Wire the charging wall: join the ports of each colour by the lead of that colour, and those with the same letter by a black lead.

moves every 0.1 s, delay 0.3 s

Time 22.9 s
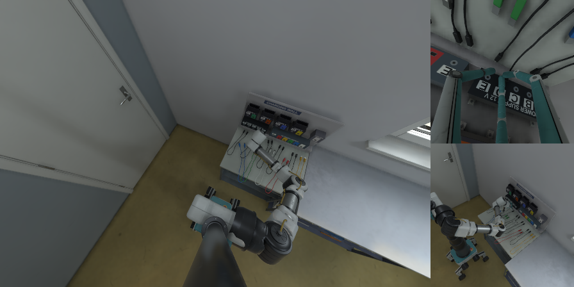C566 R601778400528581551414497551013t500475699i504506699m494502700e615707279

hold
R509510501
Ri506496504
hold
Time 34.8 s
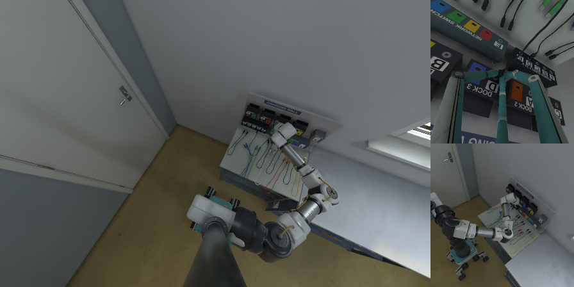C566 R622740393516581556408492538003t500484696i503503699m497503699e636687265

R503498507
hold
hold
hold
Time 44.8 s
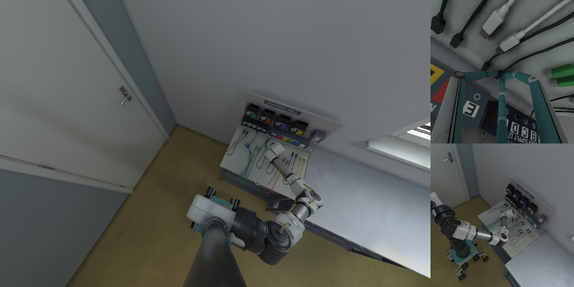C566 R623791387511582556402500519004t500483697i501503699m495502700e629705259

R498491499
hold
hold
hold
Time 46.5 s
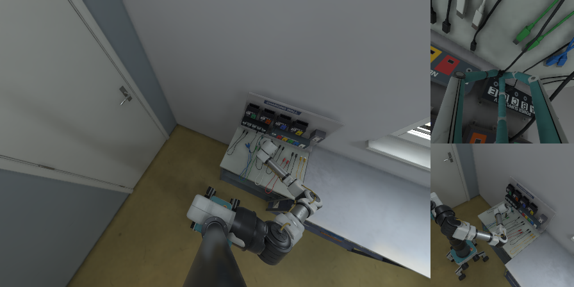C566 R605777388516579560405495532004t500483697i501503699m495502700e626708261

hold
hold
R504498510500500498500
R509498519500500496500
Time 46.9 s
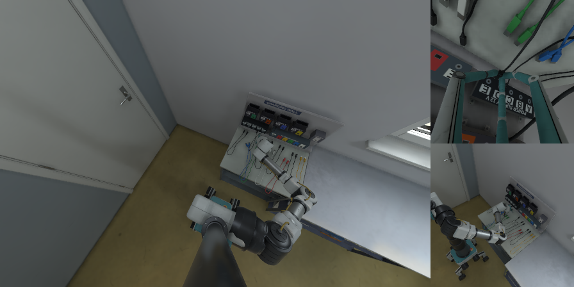C566 R602777390516579560405495532004t500483697i501503699m495502700e625709263

R511498524501500497500
R509499521501500500500
R508499515502500503500
R506497512503500504500
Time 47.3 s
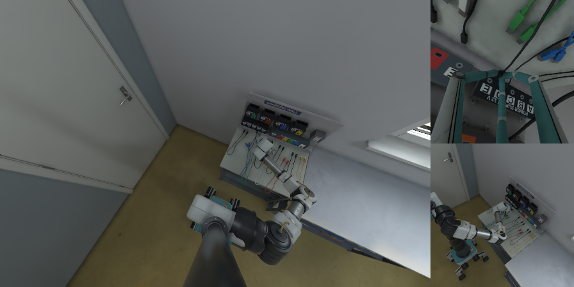C566 R604777394517578560405497531004t500483697i501503699m495502700e623708267

R504498507
R501498504502500502500
R501498502t500535484i455472467m549472464
Rt500539481i451469462m554469459
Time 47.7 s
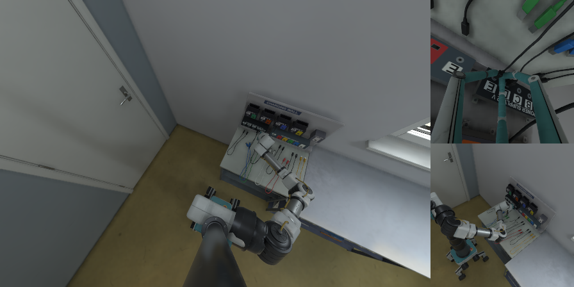C566 R607777399515577561405494531004t500483697i502503699m495502700e622708268

R501498502500500500500t500543478i447467456m558467453
hold
hold
Rm558466452
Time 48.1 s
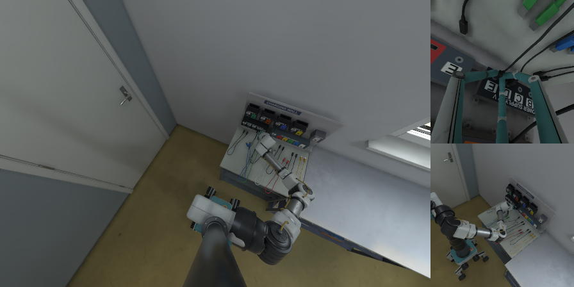C566 R607777400514577562405492531004t500484697i501504699m496503700e622708268

R501497501
R502495502
R502493502
R501494503
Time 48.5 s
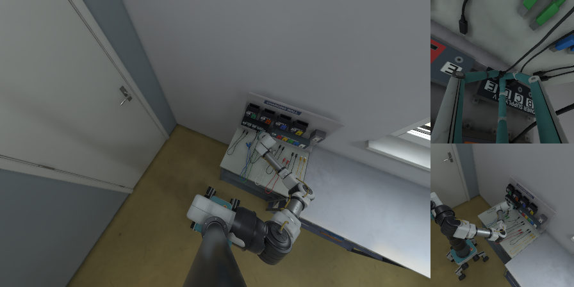C566 R607777400514577562405492531004t500486696i501505699m495503700e622708268

R499497504
R498501504
R499503503
R502504502
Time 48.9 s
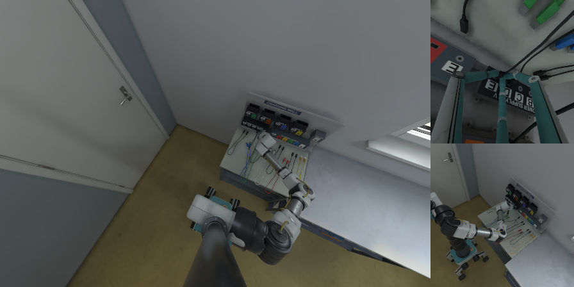C566 R607776400514577562405492531004t500486696i501505698m495504700e622708268

R504503501
R506501500
R508498499
R507495499
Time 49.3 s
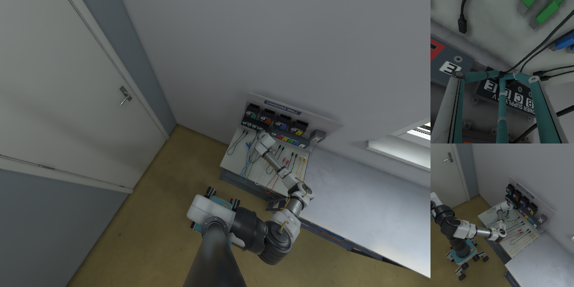C566 R607778400514577562405492531004t500486695i501505699m495504700e622708269

R506493500
R503492501
R500493502
R500496502
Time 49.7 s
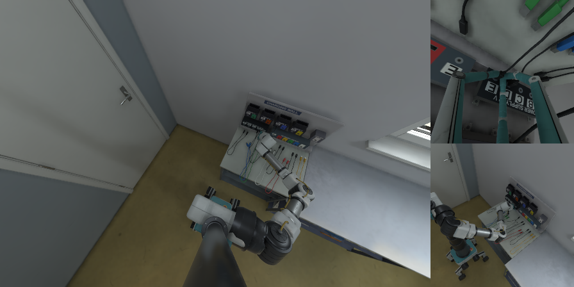C566 R608777400513577562405492531004t500487695i502505699m496505700e623708268

R500500502
hold
hold
hold
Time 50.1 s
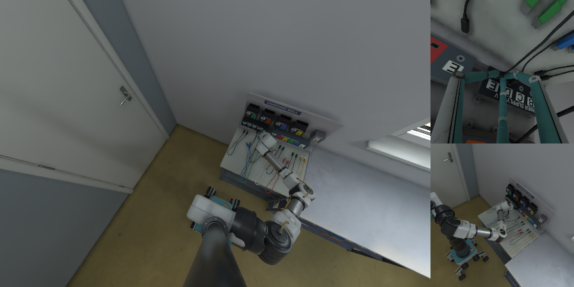C566 R608776400513577562405492531004t500487695i502505699m496505700e623707268

R501499501
hold
hold
R503498502
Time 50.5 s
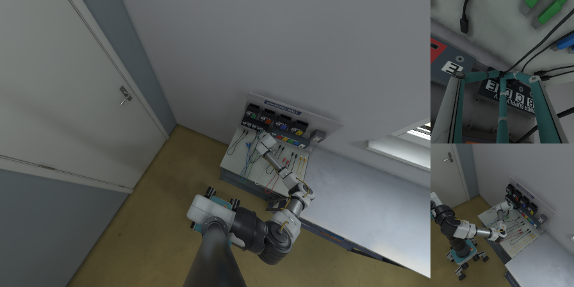C566 R608777400514577562405492531004t500487695i502505699m496505700e623708268

R504498503
R505498505
R506497506
hold
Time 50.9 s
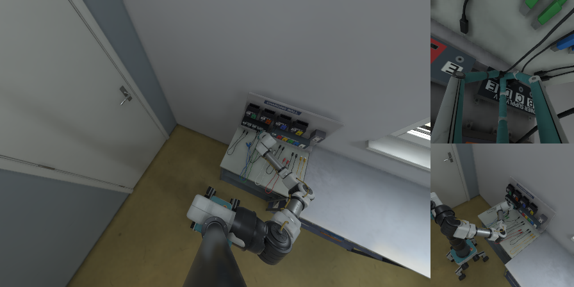C566 R608777400514577562405492531004t500487695i502505699m496505700e623708268

Rt500539481
hold
hold
R506498506
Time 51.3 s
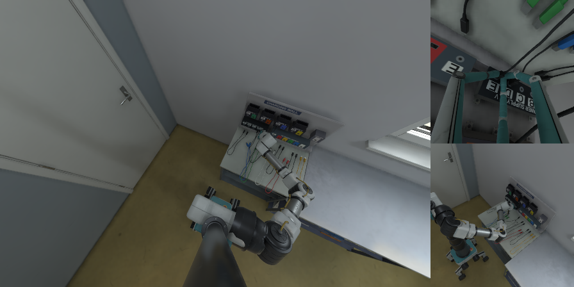C566 R608777401513577562405492531004t500488695i503506699m497505700e623708269

R507498507
R508498508i445464455
R508498508
hold
Rm555463453
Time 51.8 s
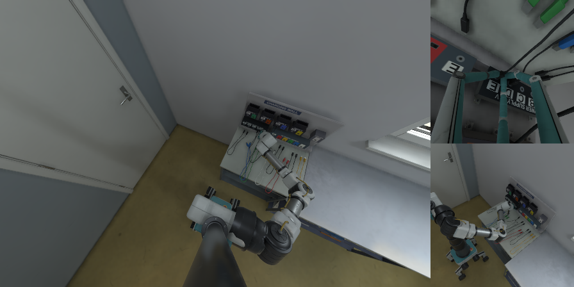C566 R609777402513577562405492531004t500488695i503506699m498506700e622707270

R504498502e503497501
R502499498
R502499497
R501499497
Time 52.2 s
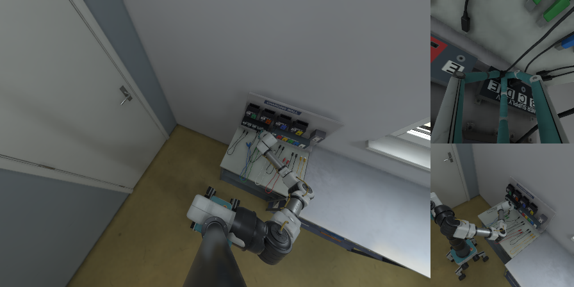C565 R609777402513578562405492531004t500488694i504506699m498506700e622707270

hold
hold
R502499498t500510495i471479483m530478480
Rt500485500i502497500m497497499
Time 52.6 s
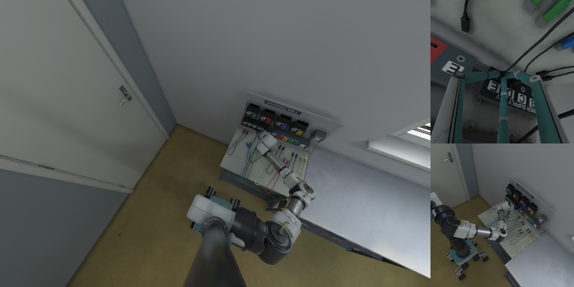C566 R609777401513577562405492531004t500488695i504506699m498506700e623707268

Rt500483500
Rt500483500i501499500
Rt500500501m498496500
Rt500509500i499495499m497492499
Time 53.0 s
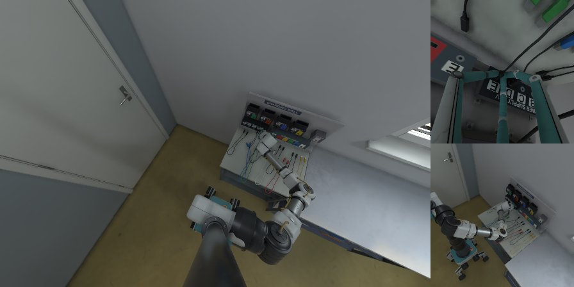C566 R609777401513577562405492531006t500483694i505504699m497504700e623707268

Rt500511501i498492499m497489499
Rt500506500i498490499m497486498
Ri498489498m497485497
Ri498489498m497485497
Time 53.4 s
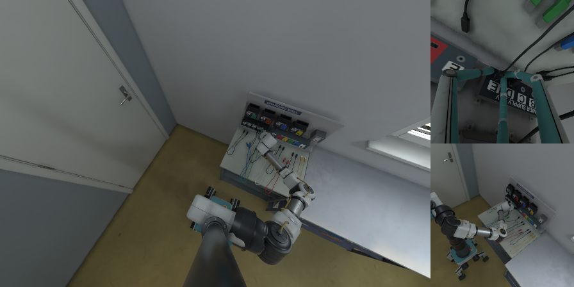C566 R609777400513577562405492531015t500475695i506506700m495507700e623707268

Rt500501500i498491497m498486497
hold
hold
R502488492
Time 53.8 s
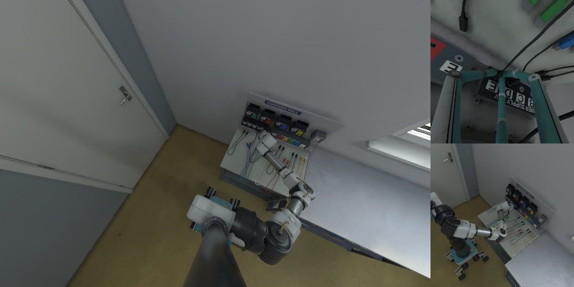C566 R608777400513577562405491530009t500479695i505501700m494502699e624707268

R499477486
R494464475
R489457465i498501499m503510502
R484452460t500498501i500508501
R483450460499499500500t500496503
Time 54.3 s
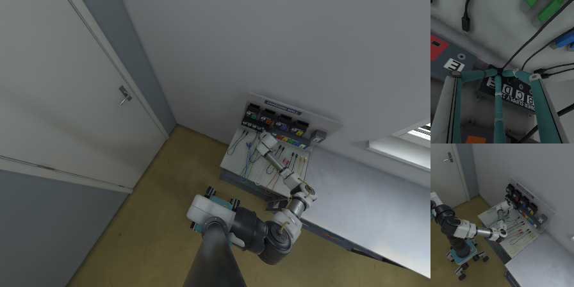C566 R608771397514577562405492531013t500481695i505496698m492490697e626705265

R484448460t500495503
R487449460498499499500t500496502
R501457458498498498500t500497501
R517468457496496497500e526472465
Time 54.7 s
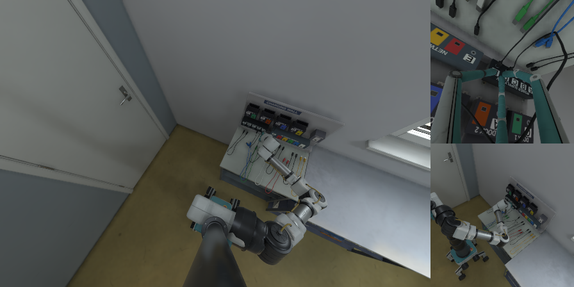C566 R603757386513577562405492531011t500477698i506504699m494502700e631702259

R535486460495494497500e526471457
R546501467495493497500e522473458
R550520479495493497500
R547532492496494497500
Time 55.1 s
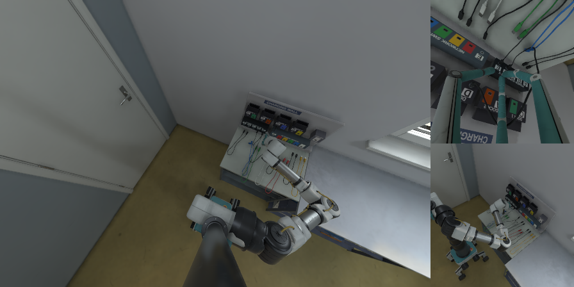C566 R605744371513578561404495528014t500474699i506504699m494503700e639695250

R536542509497496498500
R525547523
R516550533499499499500
R512551536
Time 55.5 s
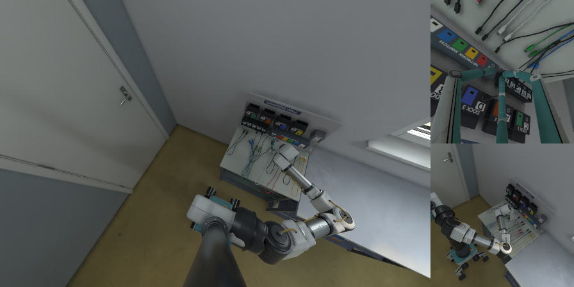C566 R621751365511581557402499521014t500474699i506504699m494503700e644688239

R510550535
R509546532
R508537526
R506527519
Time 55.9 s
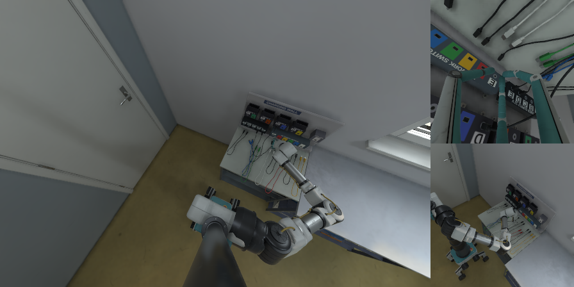C566 R628771377511582556402500519014t500474699i506504699m494503700e638696248

R503515511
hold
hold
hold
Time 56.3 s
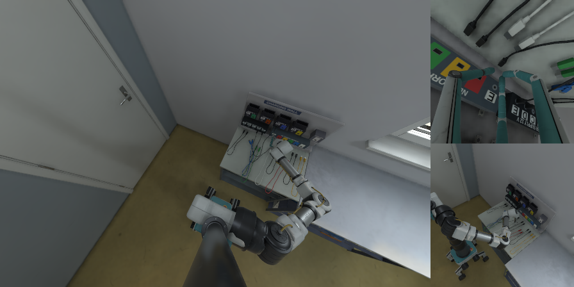C566 R631782385511582556402500519014t500474699i506504699m494503700e633701255

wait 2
R498508497500506500500
R496516496500510500500
R496523496500509500500
R497520498
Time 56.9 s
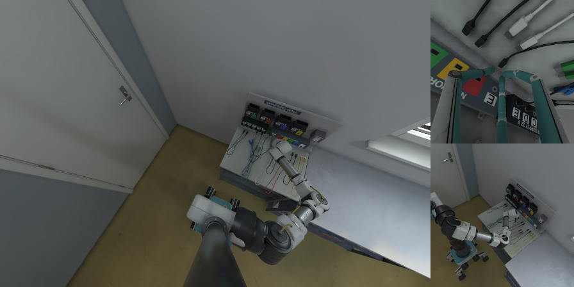C566 R631783385512582556402500521014t500474699i506504699m494503700e632702256

R498514499
R499506499500501500500
hold
Ri500499501
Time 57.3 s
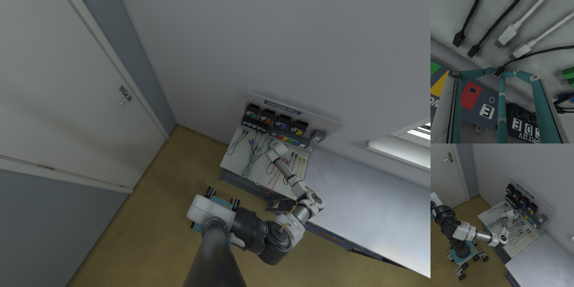C566 R631790384516582555404500528014t500474699i506504699m494503700e629706256

hold
Ri501499502
Rt500504500i497498500m504498499
hold
Rt500504500
Rt500504500
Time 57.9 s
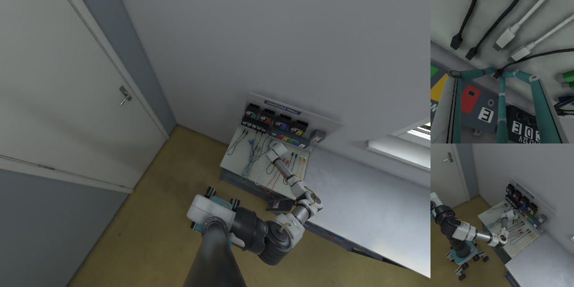C566 R630791384516582555404500529013t500474699i505503700m494503700e629707257

Rt500501500
Rt500518494i476486487m525487487
R499495500t500535484i457475470m545476470
R499488500t500540481i450472462m550473463
R499481500t500531487i458476472m542477472
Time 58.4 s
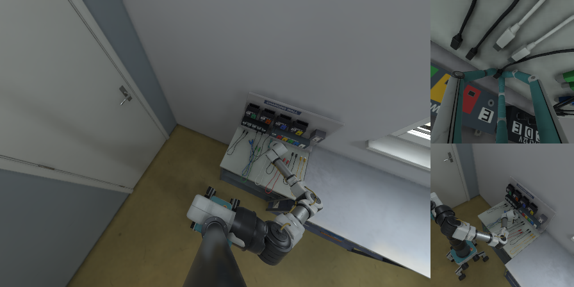C566 R631791384516582555404500529009t500478699i504502700m494502700e629707257

R499480499i459475472
R499484499t500529489
hold
hold
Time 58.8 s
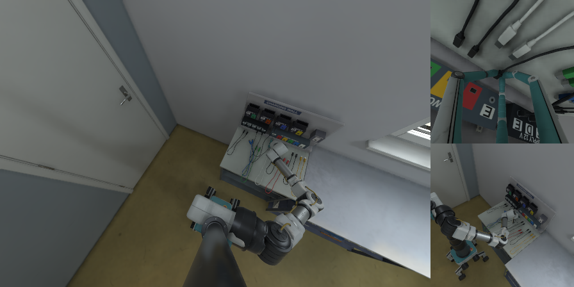C566 R630788384516582555404500529004t500483697i502502699m496502699e630706256

hold
hold
hold
R490489495502501501500
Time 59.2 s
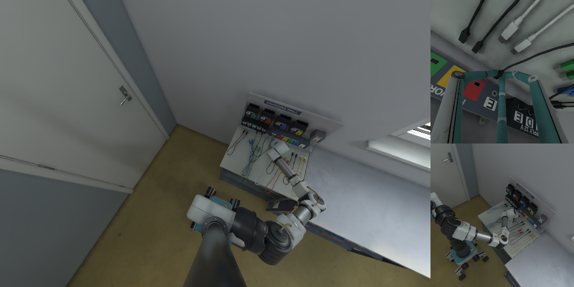C566 R631785384516582555404500529004t500483697i502502699m496502699e631705256

R481481490503502502500e507496488
R476476487503502503500
R478478488503502503500
R484486492
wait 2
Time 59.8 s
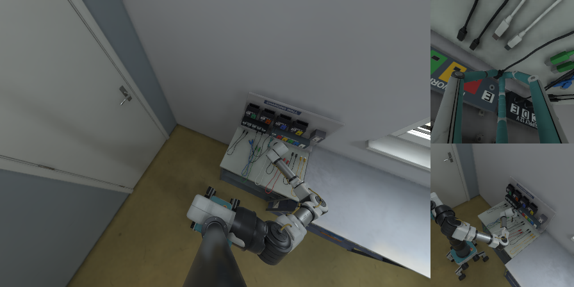C566 R626780382516581557405497530004t500483697i502502699m496502699e633704253

hold
hold
R504498510499500499500
R509498520498500498500
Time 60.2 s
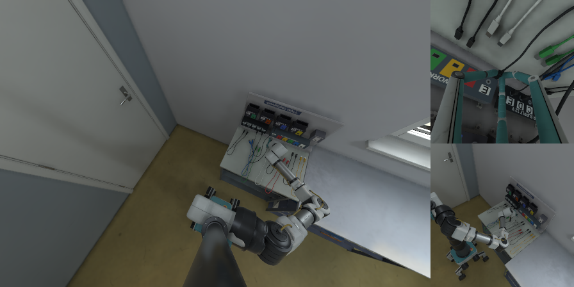C566 R622777380515580558405495531004t500483697i502502699m496502699e633704251

R510498525498500499500
R509499522499500501500
R508498516501500504500
R507497512502500505500
R504498507502500504500
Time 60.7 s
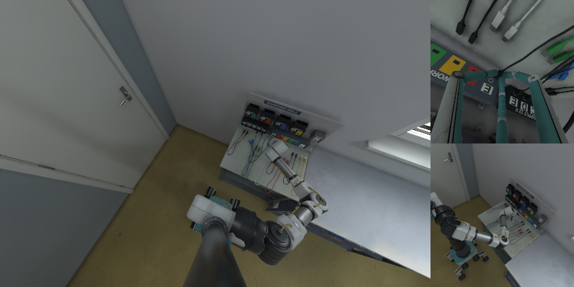C566 R625777386516581556405497531004t500483697i502502699m496502699e631703257

hold
R500498502501500500500t500534486i454472467m547473467
Rt500538483i450470461m551471462
Rt500542480i445467455m555468456
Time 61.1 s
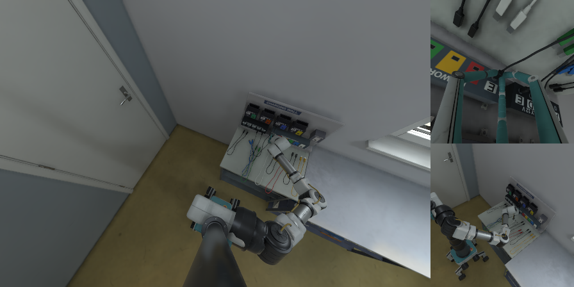C566 R627777390512581557405492531004t500483697i502502699m496502699e631702259

hold
R500498502
R500498503t500541480i446467455
R501497505
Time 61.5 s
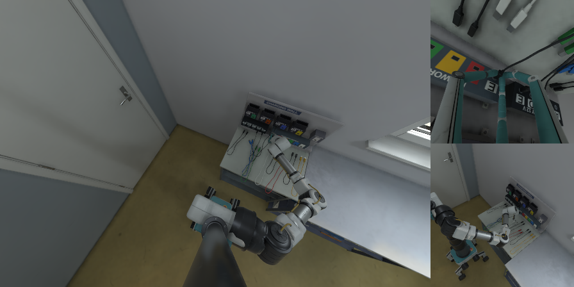C566 R627777390512581558406491532003t500483697i502502699m496502699e631703259

R502497507
R502497507
R502498507
hold
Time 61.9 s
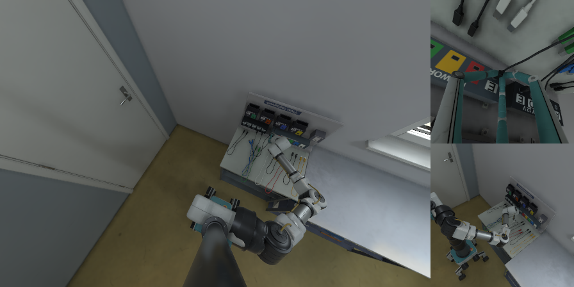C566 R628777391512581557406491532003t500484696i502503699m496502699e631703260

hold
hold
hold
R501497504
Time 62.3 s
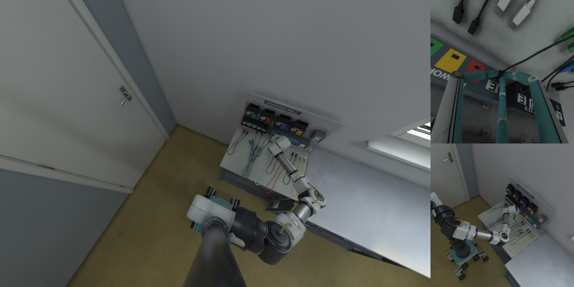C566 R628777392512581557406491532003t500484696i502503699m496503699e631702261

R502498505
R503498506
hold
R502498506
R501498504
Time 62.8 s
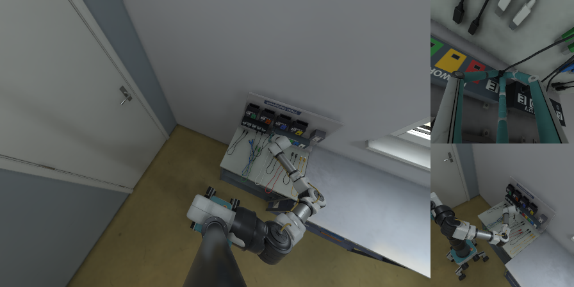C565 R629777392511581557406491532003t500485696i502503699m497503699e631702261

R499499502m554467456
R499499501
R499499501
R499499501
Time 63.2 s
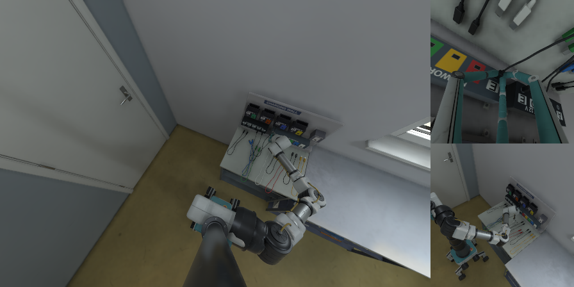C565 R629777392511581557406491532003t500485696i503503699m497503699e631702261

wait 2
Rt500492500i503500500m498500500
Rt500488500
Rt500486500
Rt500492501
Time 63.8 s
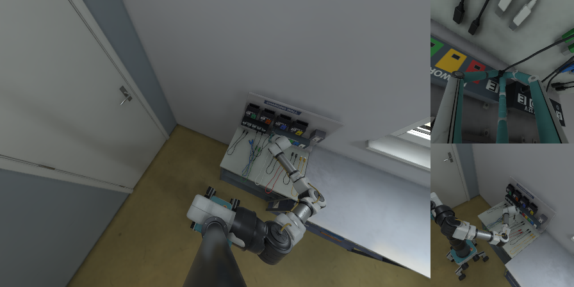C566 R628777392512581558405491531003t500485696i502503699m496503699e631702260

Rt500503501m500499500
Rt500507501i499498500
Rt500506500i499497500m501498500
Rt500503500i499496500m502497500
